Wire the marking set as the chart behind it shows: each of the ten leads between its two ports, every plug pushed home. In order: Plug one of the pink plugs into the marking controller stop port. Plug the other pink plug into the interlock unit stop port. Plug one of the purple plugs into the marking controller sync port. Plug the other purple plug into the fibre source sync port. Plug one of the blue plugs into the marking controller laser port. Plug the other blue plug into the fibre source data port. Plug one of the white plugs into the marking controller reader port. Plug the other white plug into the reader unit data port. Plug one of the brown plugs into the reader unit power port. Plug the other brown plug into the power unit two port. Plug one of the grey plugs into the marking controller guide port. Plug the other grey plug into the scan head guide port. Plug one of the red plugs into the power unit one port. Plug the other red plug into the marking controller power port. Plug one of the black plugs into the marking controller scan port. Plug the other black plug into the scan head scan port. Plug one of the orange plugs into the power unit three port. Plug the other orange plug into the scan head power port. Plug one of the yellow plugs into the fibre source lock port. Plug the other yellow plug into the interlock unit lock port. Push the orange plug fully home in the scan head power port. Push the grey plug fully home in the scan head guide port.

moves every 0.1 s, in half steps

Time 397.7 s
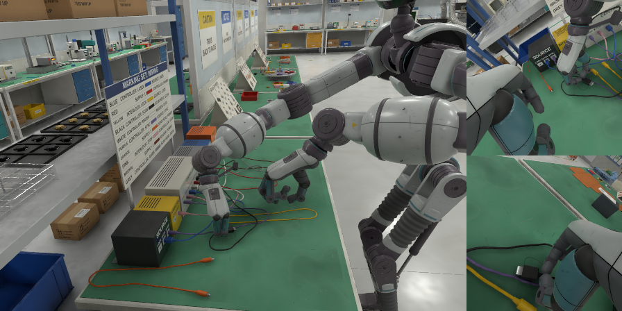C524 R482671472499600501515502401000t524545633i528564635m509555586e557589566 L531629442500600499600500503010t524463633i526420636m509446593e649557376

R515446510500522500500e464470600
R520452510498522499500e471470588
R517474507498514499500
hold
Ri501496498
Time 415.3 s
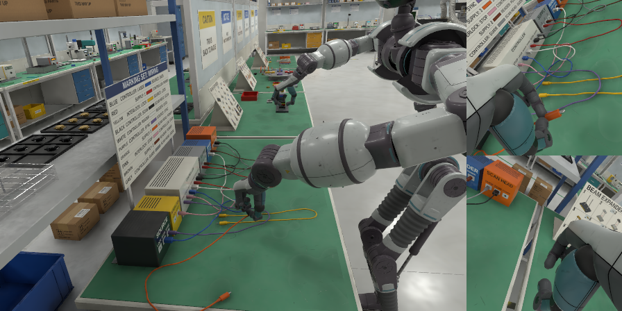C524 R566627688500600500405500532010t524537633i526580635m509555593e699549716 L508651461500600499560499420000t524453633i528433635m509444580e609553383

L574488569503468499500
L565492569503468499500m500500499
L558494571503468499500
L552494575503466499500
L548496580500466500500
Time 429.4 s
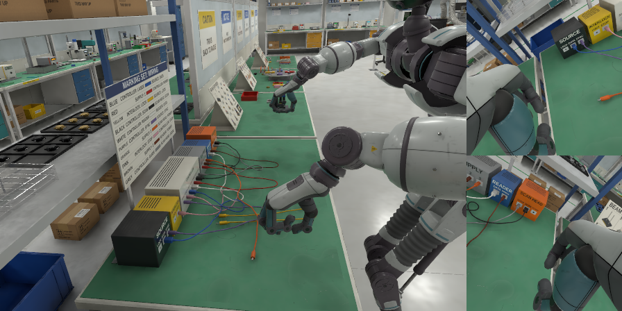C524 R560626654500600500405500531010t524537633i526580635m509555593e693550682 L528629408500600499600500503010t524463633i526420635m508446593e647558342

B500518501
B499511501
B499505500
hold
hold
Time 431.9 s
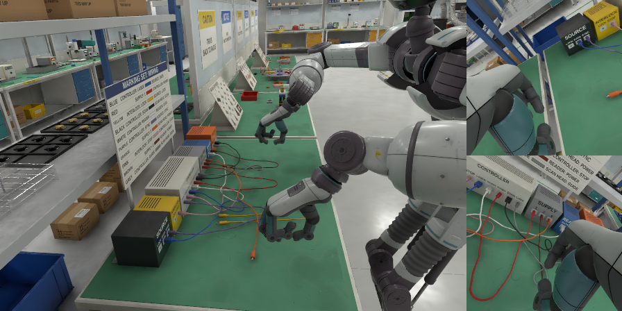C524 R536636575500600500406500533010t524537633i526580635m509555593e606562668 L527629402500600499600500504010t524463633i526420635m508446593e646558336

R492514370e367534414
R487520372500500500500e371538403
R476518372e378538395
R470516371e390534389
R467516373e401532382
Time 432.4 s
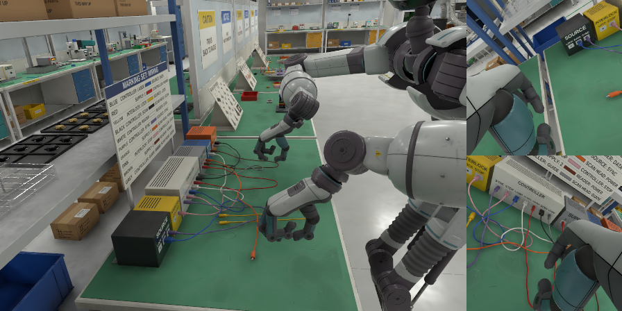C524 R532641541500600500406500533010t524537633i526580635m509555593e573572642 L527629402500600499600500504010t524463633i526420635m508446593e646558336

R469516373500502500500e412532381
R469518373e422532378
R467516373e431528377
R467516373e442526377
R469516373e451524377
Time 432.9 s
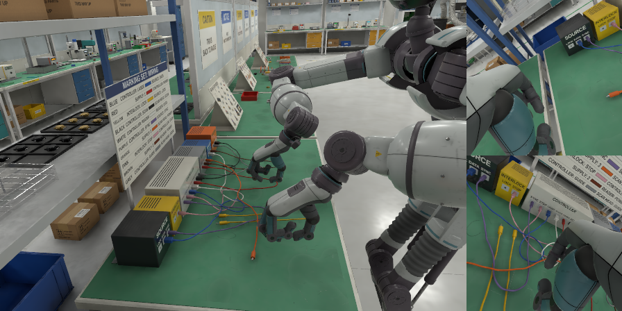C524 R523646504500600500406500534010t524537633i526580635m509555593e554579609 L527629402500600499600500504010t524463633i526420635m508446593e646558336

R469514373e459522376
R469518373e467522374
R467518373497502501500e475518376
R467518373e481516376
R467518374e490518375
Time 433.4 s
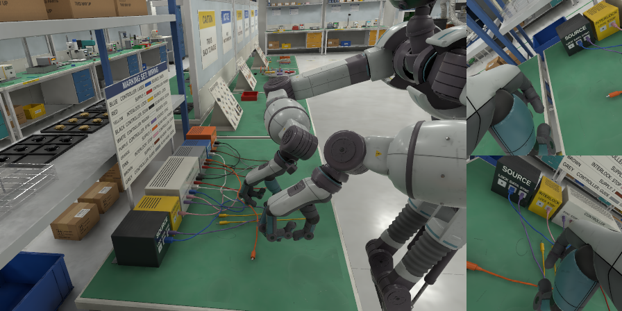C524 R516650475501600500406501535010t524537633i526580635m509555593e545584576 L527628402500600499600500504010t524463633i526420635m508446593e646558336

R469526380e507548382
R475550402e528580404
R483578431e537592429
R488574465499500504500e530566463
R495556491e524550488
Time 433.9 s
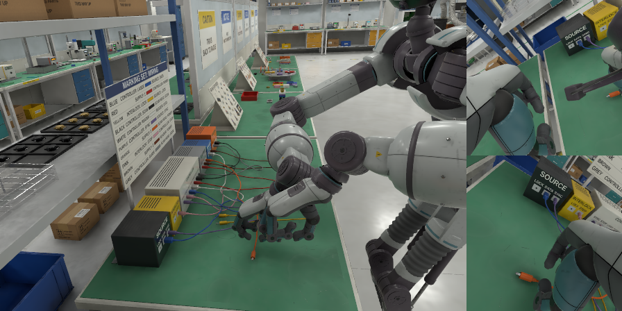C524 R509664448501600500406501535010t524537633i526580635m509555593e551600552 L527629401500600499600500504010t524463633i526420635m508446593e647558336

R496528505e514530503
R500512504
hold
hold
R499512502
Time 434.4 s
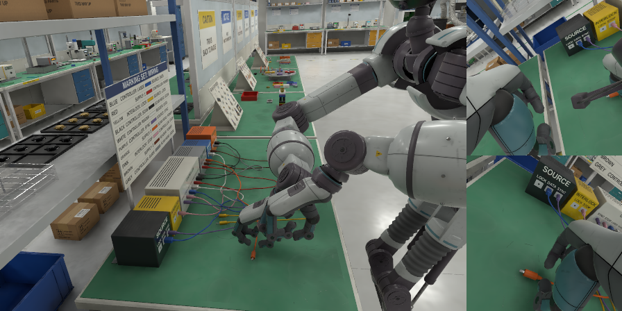C524 R509667448499600500406500535010t524537633i526580635m509555593e553604553 L527628402500600499600500504010t524463633i526420635m508446593e647558336

R497522501
R497528501
R497526501502500501500e513524494
R497522501e519530497
R500514500e516528498
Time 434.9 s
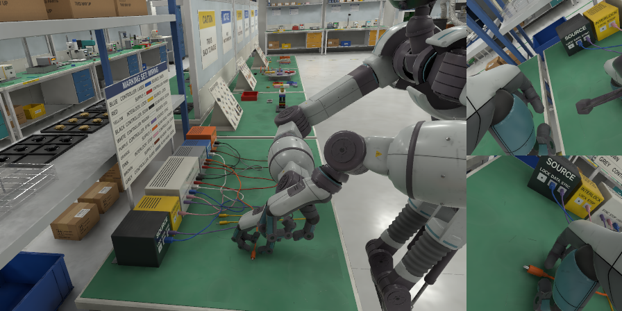C524 R508673449499600501406499535010t524537633i526580635m509555593e555609552 L527629402500600499600500504010t524463633i526420635m508446593e647558336

R500506500e509514499
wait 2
R500502500
Ri500499500
Rt500504500i501496501
hold
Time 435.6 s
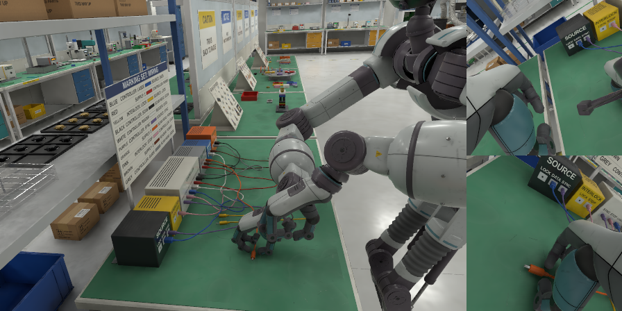C524 R508674449499600500406499535009t524538633i526578635m509555593e557611552 L527628402500600499600500504010t524463633i526420635m508446593e647558336

Rt500504500i501496501
Rt500503500i500495500
Ri500495500
Rt500503500i500495500
Rt500503500i501495501
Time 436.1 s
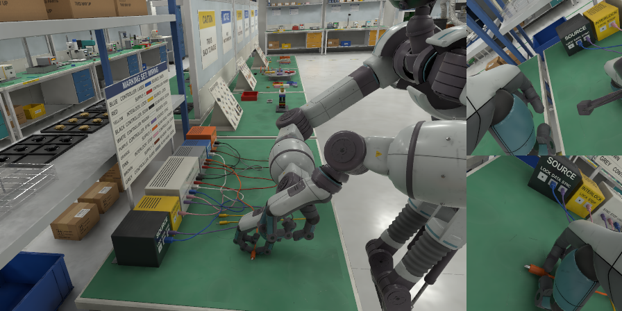C524 R508674449499600500406499535000t524543633i527571635m509555593e556611552 L527628402500600499600500504010t524463633i526420635m508446593e647558336

Rt500504500i501496501
Rt500504499i500500501
Rt500501499i500499499
Rt500502498i500497498m500500498
Rt501504497i501494497m500499496
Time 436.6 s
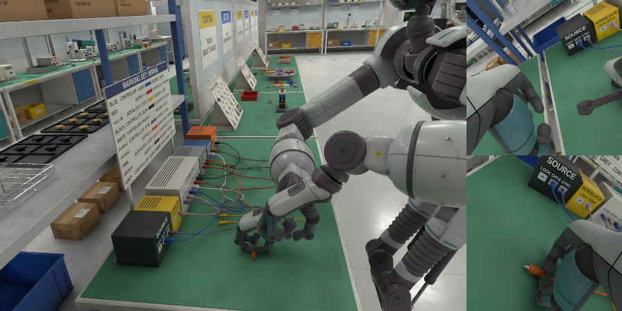C524 R508674449499600500406499535000t524545633i528568635m509555592e556611552 L527628402500600499600500504010t524463633i526420635m508446593e647558336

hold
Rt501506498i501495498m500500496
R500492500m500500496
R500482500m500500496
R500466500i501494498m500500496
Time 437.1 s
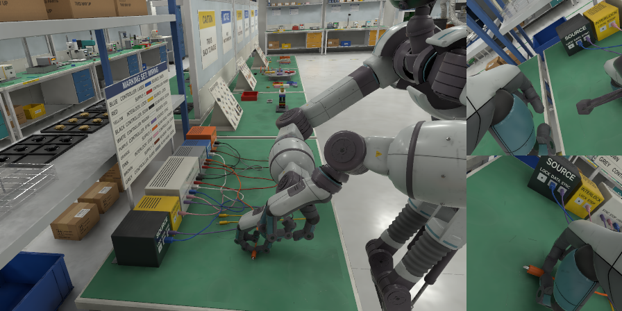C524 R508673449499600500406499535000t524546633i528567635m509554586e556610552 L527628402500600499600500504010t524463633i526420635m508446593e647558336

R501450503m500500496
R502432516500502500500e484474517
R504424532500506500500t501507497i501494497m500500496e481470531
R510428560500510500500e483472553
R516438582500512500500e479456573
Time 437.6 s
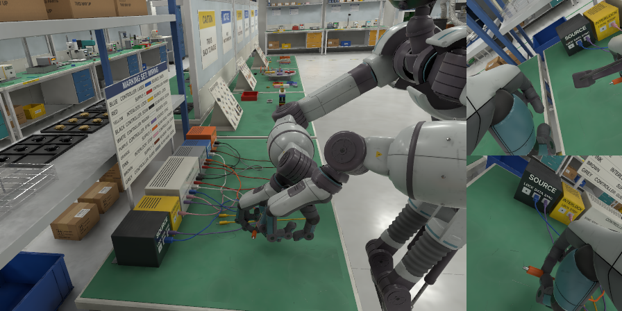C524 R510656455498600500408499538000t524546633i528566635m509554580e553605559 L527629401500600499600500504010t524463633i526420635m508446593e647558336

R520448601501514498500t500504498i500496498m500501499e483458586
R519454607501516498500i500497498m500501502e486452589
R519464609501518498500m500500503e483434590
R514466609503518499500e479404591
R513476611503520497500m500500503e482392588
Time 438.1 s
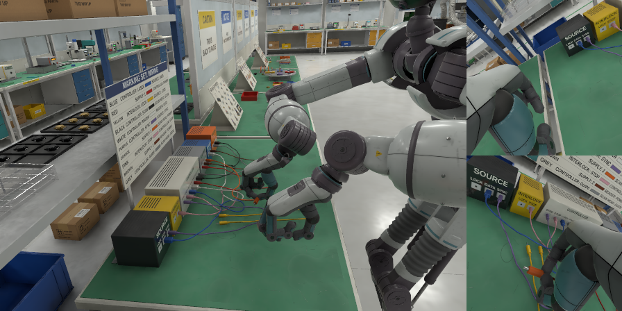C524 R514645482498600499414498551000t523546633i528567635m509555582e548588582 L527628402500600499600500504010t524463633i526420635m508446593e647558336

R510482614503522497500e490390584
R505486616501524498500e496386580
R502492617501524498500e502386576
R500498618501526496500e513412574
R496500617501526496500e525454577
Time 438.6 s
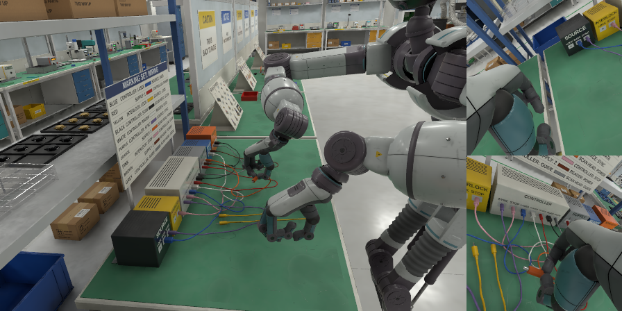C524 R516642509498600500425498566000t523546633i528567635m509555584e548562603 L527629402500600499600500504010t524463633i526420635m508446593e647558336

R494506616501526498500e534486581
R494512616501528498500e539500580
R492508617503528499500e542500577
R492510615503526499500e545500574
R495512614503526499500e546500573
